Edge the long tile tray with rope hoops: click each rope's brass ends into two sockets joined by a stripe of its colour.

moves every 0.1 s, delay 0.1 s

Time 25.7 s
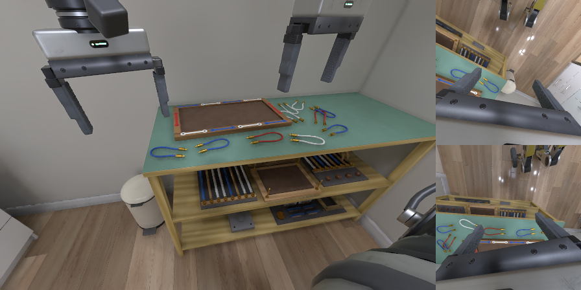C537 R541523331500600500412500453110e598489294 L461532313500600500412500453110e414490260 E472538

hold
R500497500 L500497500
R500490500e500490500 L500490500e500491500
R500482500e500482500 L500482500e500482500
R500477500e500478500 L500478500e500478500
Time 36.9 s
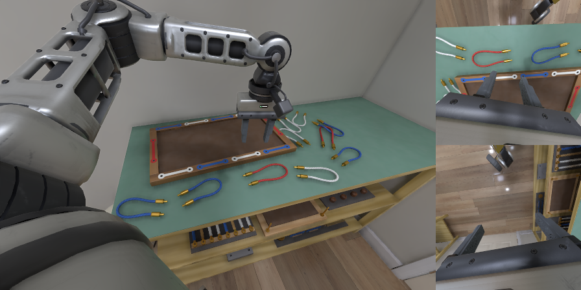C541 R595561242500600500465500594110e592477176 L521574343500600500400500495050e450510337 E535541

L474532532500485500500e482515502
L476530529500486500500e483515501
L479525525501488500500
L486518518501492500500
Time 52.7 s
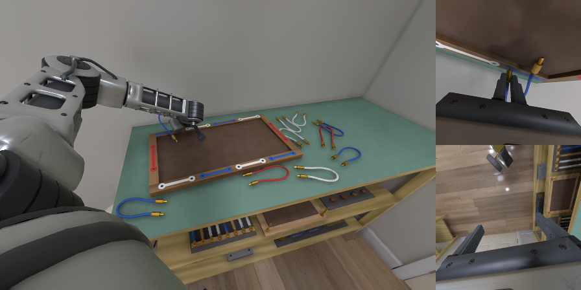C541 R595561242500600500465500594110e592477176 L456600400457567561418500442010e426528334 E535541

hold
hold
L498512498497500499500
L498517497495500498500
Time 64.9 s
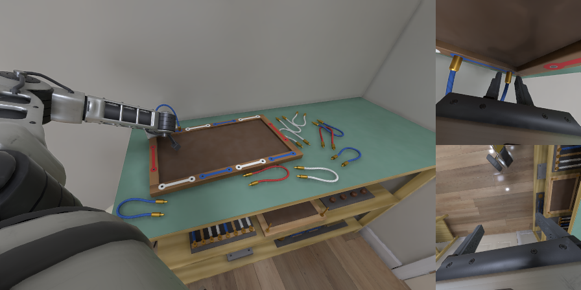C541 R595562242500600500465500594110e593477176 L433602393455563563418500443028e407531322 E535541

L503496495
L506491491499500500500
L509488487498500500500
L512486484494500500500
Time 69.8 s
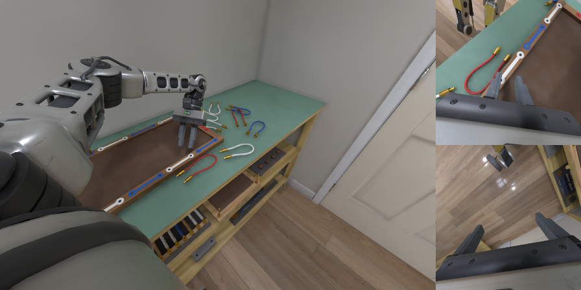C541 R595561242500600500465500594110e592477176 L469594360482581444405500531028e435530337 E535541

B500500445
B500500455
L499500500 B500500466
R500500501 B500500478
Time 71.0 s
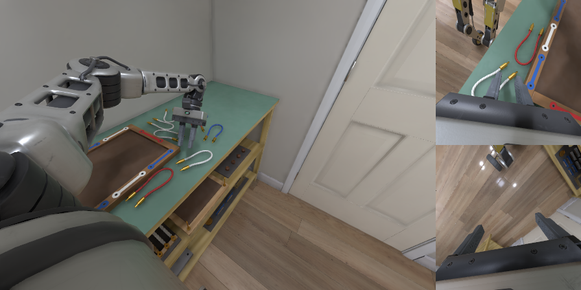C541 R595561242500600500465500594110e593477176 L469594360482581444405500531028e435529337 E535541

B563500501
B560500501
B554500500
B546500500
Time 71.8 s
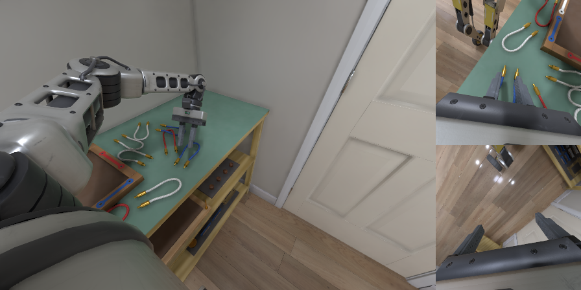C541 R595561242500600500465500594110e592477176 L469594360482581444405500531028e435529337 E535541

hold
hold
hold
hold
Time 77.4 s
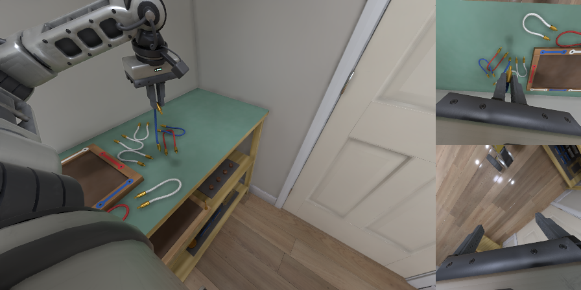C541 R595561242500600500465500594110e593477176 L456552356480596519428499430011e403522319 E535541

hold
hold
hold
hold
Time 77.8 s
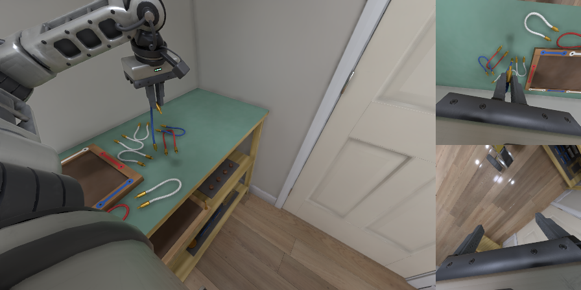C541 R595561242500600500465500594110e592477176 L455552356480596520430500429011e403522319 E535541

B500500506
B500500518
B500500533
L498500500 B500500546
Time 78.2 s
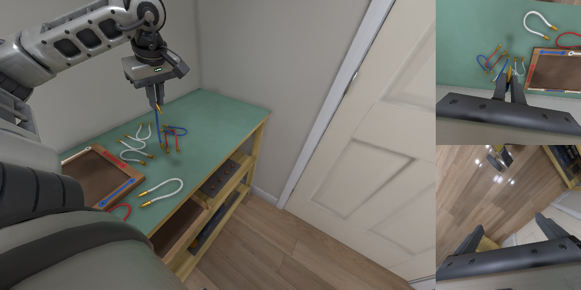C541 R595561242500600500465500594110e593477178 L455551356480596520430500429011e402522317 E535541

R499500501 L498500500 B500500557
B500500566
R500500501 L499500500 B500500572
B500500573
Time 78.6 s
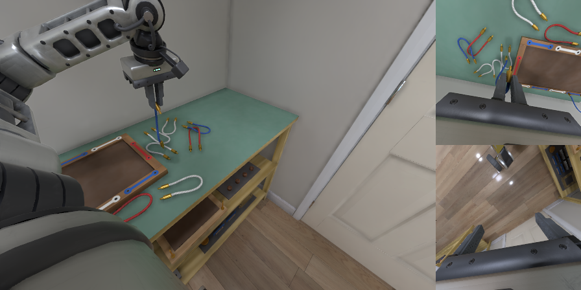C541 R595561242500600500465500594110e594477179 L455552356480596520430500429011e400522316 E535541

B500500571
B500500566
B500500558
B500500548
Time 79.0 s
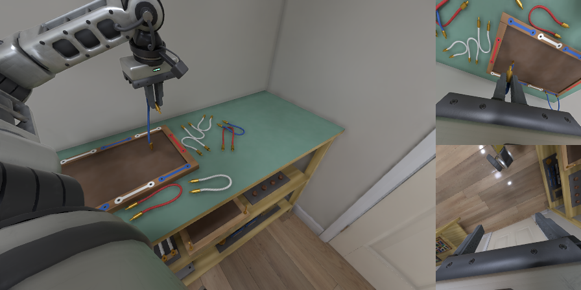C541 R595561242500600500465500594110e594477179 L455552356480596520430500429011e401522317 E535541

R500500499 L501500500 B500500535
B500500520
L501500500
R501500499 L502500500
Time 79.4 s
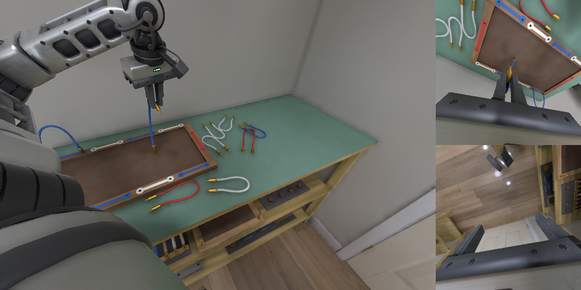C541 R595561242500600500465500594110e593477176 L455552356480596520430500429011e403522318 E535541

hold
hold
hold
hold
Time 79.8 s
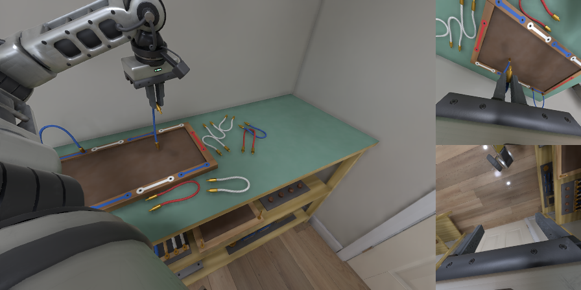C541 R595561242500600500465500594110e593477176 L455552356480596520430500429011e403522319 E535541

hold
hold
L500503500501500501500
L500507501502500502500
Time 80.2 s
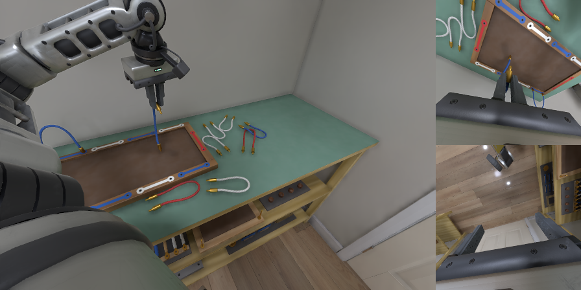C541 R595561242500600500465500594110e593477176 L455552356480596520430500429011e403522319 E535541

L499514501503500504500
L498521502505500505500
L498528503507500507500
L497533504509500508500
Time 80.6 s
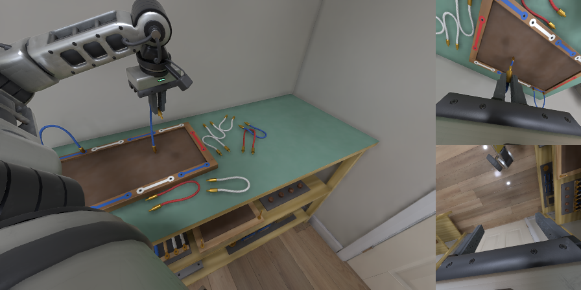C541 R595561242500600500465500594110e593477176 L455559357474593526430500429011e403524319 E535541

L495536507510500509500
L492535511510500510500
L488532517509500510500
L484528523509500509500
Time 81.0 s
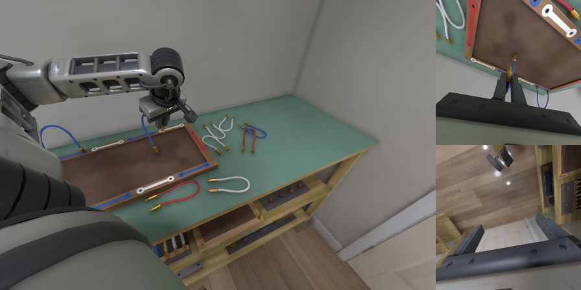C541 R595561242500600500465500594110e593477176 L452574361461584538430500429011e404526320 E535541

L479523529509500509500
L476519534509500509500
L474516538509500508500
L473515539508501508500
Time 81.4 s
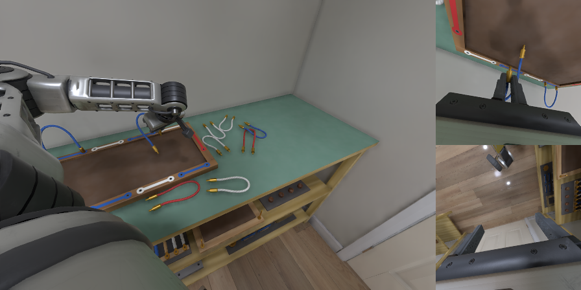C541 R595561242500600500465500594110e593477176 L443584374450572548430500428011e405529321 E535541

L473514536507501507500
L476515532506500506500e504501504
L480514527505500504500e505499506
L484513522504500503500
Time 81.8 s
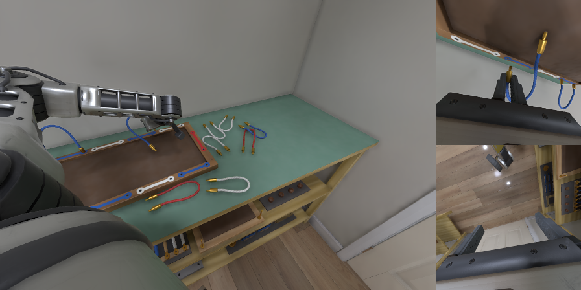C541 R595562242500600500465500594110e593477176 L432591389444562555430500429011e407530323 E535541

L488511515502500502500
L491509509
L495506505
L498504503
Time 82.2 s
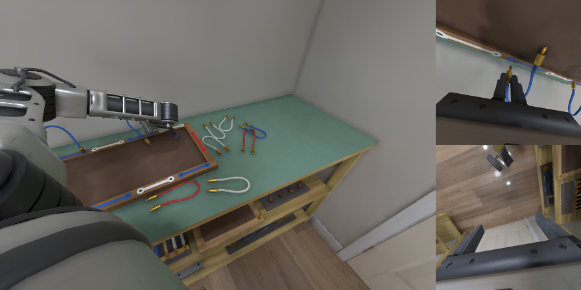C541 R595562242500600500465500594110e593477176 L427595395442559557430500429011e408530324 E535541

hold
hold
hold
L500504500
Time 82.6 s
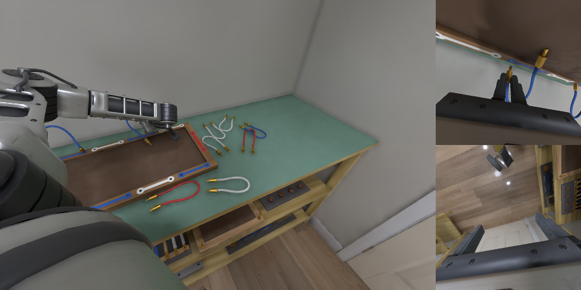C541 R595562242500600500465500594110e593477176 L427596395442559557430500429011e409531324 E535541

L500508500
L500510500
L500509500
L500509500
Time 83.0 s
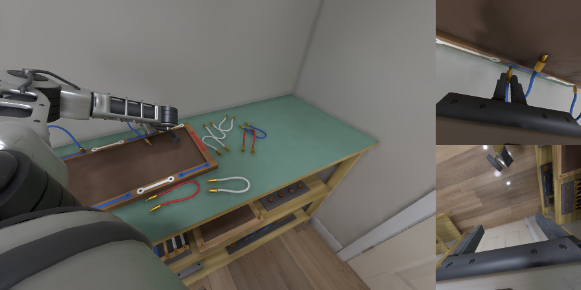C541 R595562242500600500465500594110e593477176 L427599395442559557430500429011e410531325 E535541

L500509499
L499508499499500499500
hold
hold
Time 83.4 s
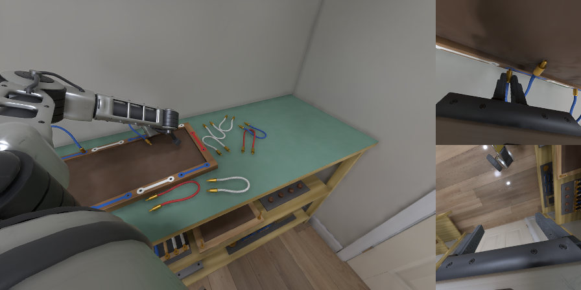C541 R595562242500600500465500594110e592477177 L427601396442558557430501429011e410532325 E535541

L499511498496500499500
L498516497495500498500
L498516496
hold
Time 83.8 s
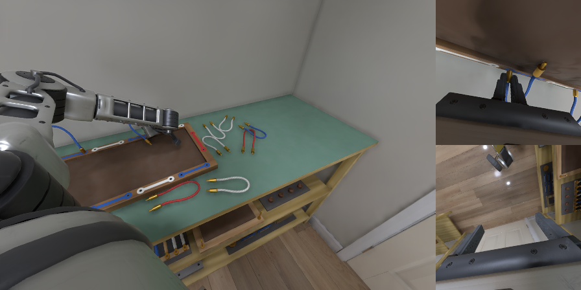C541 R595562242500600500465500594110e592477177 L427602396443559557430500429011e410532326 E535541

hold
hold
L498505499498500500500
L499500501500500501500
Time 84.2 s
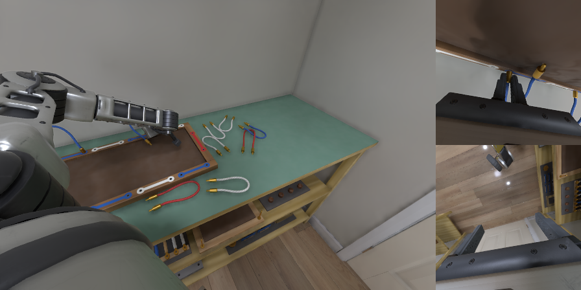C541 R595562242500600500465500594110e592477177 L427602396443559557430500429011e410532326 E535541

L499498501
L499498501501500500500
hold
hold
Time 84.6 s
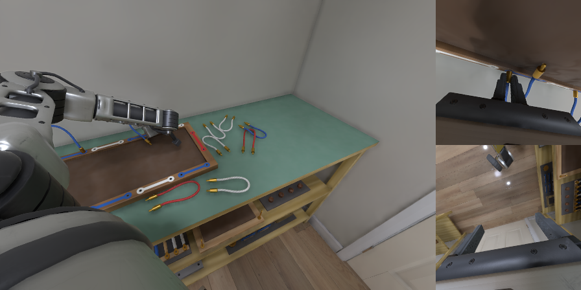C541 R595561242500600500465500594110e593477176 L427602395443559557430500429011e410532325 E535541

L499499501500500501517
L499500500
L499501500500500500500
hold
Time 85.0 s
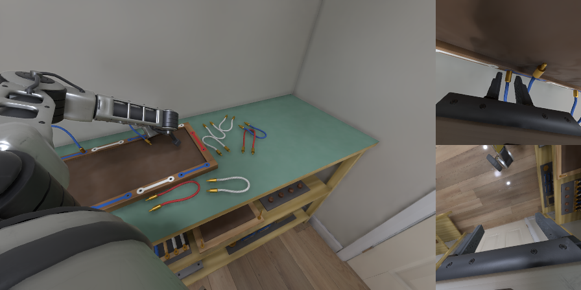C541 R595561242500600500465500594110e593477176 L427602395442559557430500429028e410532325 E535541

hold
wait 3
L502498498
L505495496
L508492493500500499500
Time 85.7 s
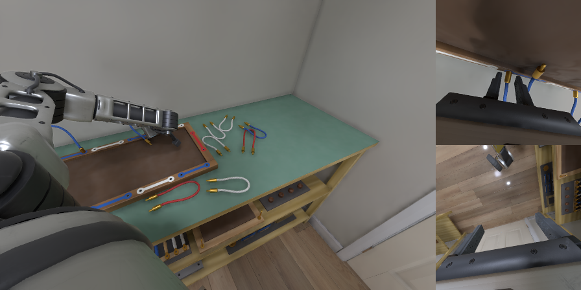C541 R595562242500600500465500594110e593477176 L427602395443559557429500429028e410532325 E535541

L509490490499499498500
L509489489496499496500
L507489490494499493500
L503492492492499489500
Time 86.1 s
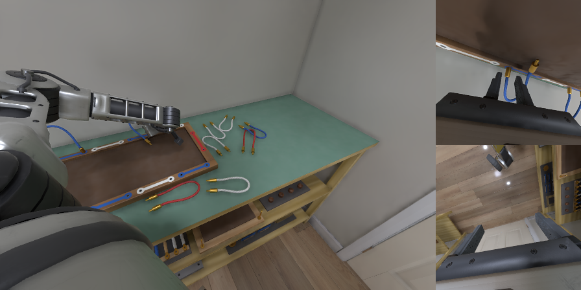C541 R595562242500600500465500594110e593477176 L431597391445564554430501429028e407531323 E535541

L500495494490499486500
L500496494489499485500
L500495495488499485500
L499495495488499486500
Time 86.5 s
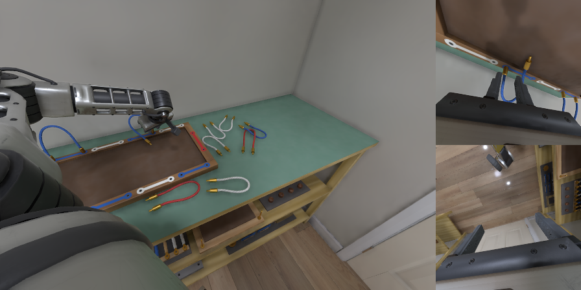C541 R595562242500600500465500594110e593477176 L431595388459581542432504427028e402529318 E535541

L498496495488498486500
L498497495488498485500
L498496496488498485500
L497497497488499486500
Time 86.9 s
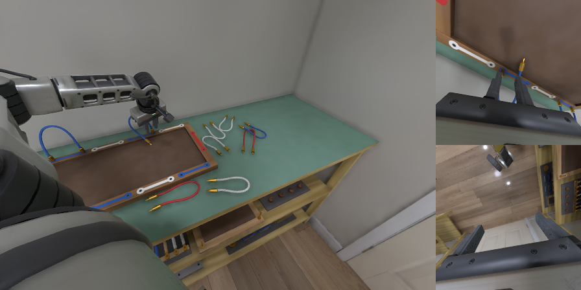C541 R595562242500600500465500594110e593477176 L431593386478594526434505425028e399529315 E535541

L496498498488499486500
L495500498488498486500
L495500498488498486500
L495500499487498486500
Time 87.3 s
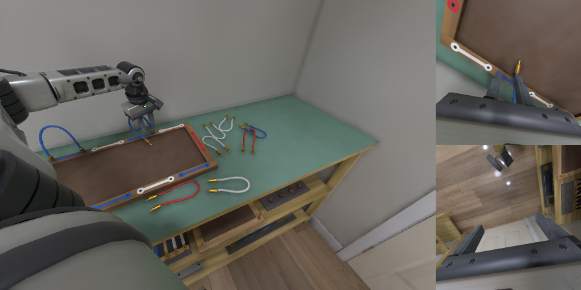C541 R595562242500600500465500594110e593477176 L429592385498600508437505422028e400529316 E535541

L495500499487498486500
L495501499487498487500
L494501499488498487500
L495500499489499488500
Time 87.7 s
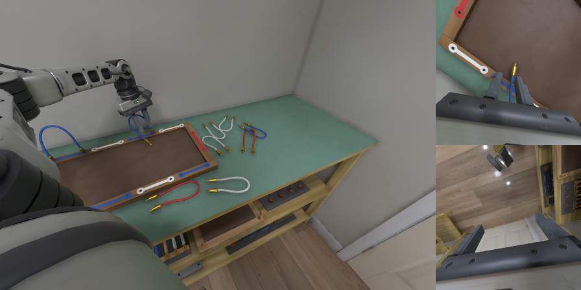C541 R595562242500600500465500594110e593477176 L427592384519598489440502420028e405529321 E535541

L496500499490499490500
Re499500500 L498500499493499493500e515500512
L498500500496499496500
hold
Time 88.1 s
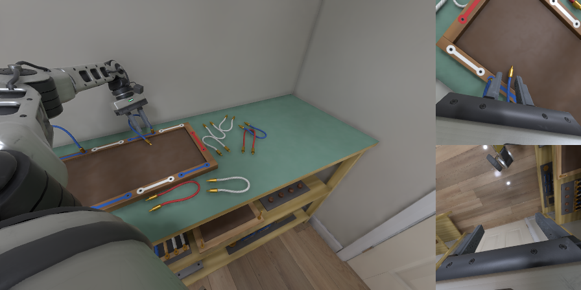C541 R595561242500600500465500594110e592477176 L425592384532592477442500419028e411529325 E535541

hold
L500500500500500500500
hold
hold
L500506498
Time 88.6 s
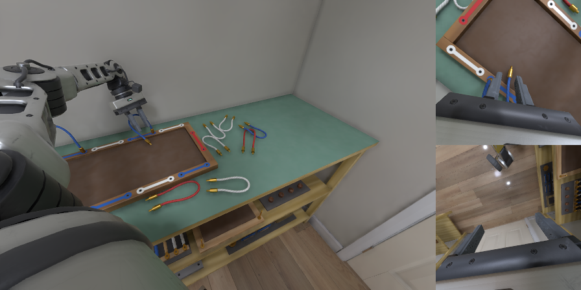C541 R595561242500600500465500594110e592477176 L425592384533592477442500419028e411529326 E535541

L500513496
L499520495500501500500
L499525494
L501523495500501500500
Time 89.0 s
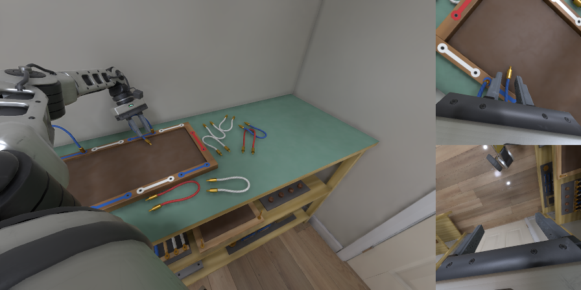C541 R595561242500600500465500594110e592477176 L425600382533592476441500419028e410531325 E535541

L501518497
L501512499
L500507500
hold
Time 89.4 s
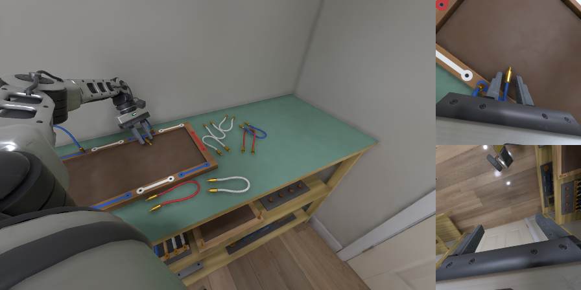C541 R595561242500600500465500594110e592477176 L425606381532592476441500420028e411533325 E535541

L500500500
hold
hold
hold
L500500500500500500472
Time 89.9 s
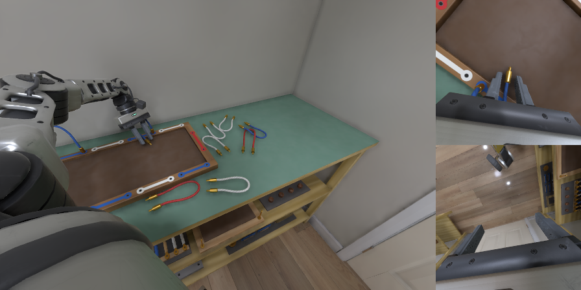C541 R595561242500600500465500594110e592477176 L425606381532592476441500419028e411533325 E535541

hold
hold
hold
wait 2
L500497500501500502500
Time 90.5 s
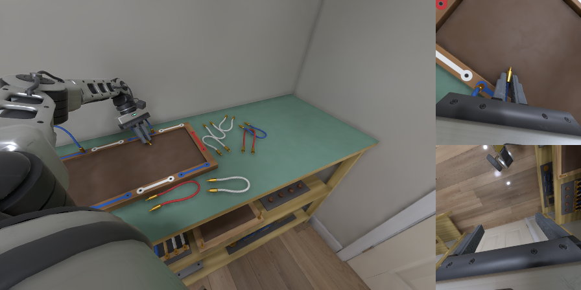C541 R595561242500600500465500594110e592477176 L425606381532592476441500419011e411533325 E535541

L500494500503501504500
L498489500506501506500
L497487500509501509500
L495487501511501511500
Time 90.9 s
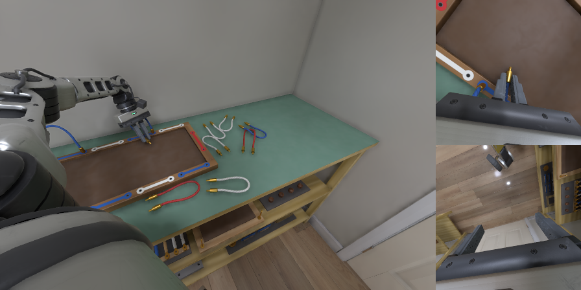C541 R595561242500600500465500594110e592477176 L425602381525595482440501420011e405530320 E535541

L492489502512502513500
L489492502513502514500
L488495502513502514500
L488497502513502514500
